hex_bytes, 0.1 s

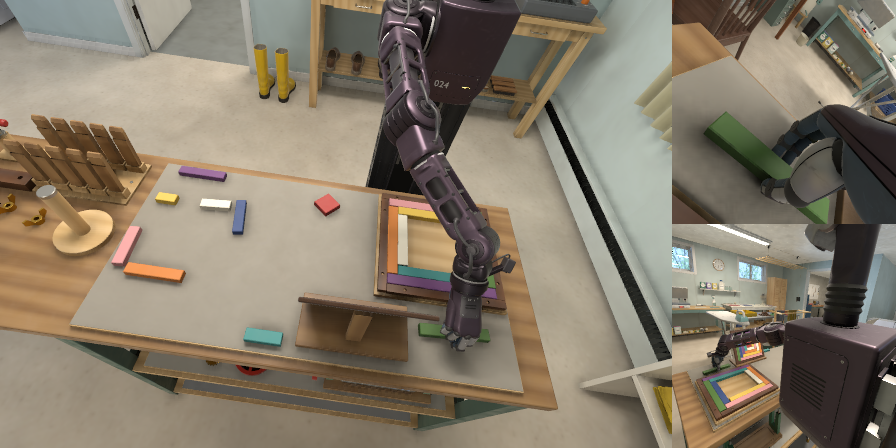R 299 636 207, 0 100 1, -5 1 -100, 22, tips 13 21 105, 20 56 106, 5 56 105, -8 34 55, -18 33 50. Base. Camera 665, 7 81 59, 100 -9 0

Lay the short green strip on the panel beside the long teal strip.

800800800800800800F0680685B7E07FB7D77EF8007D57EF8018017ED7FC7FF7EC800800800
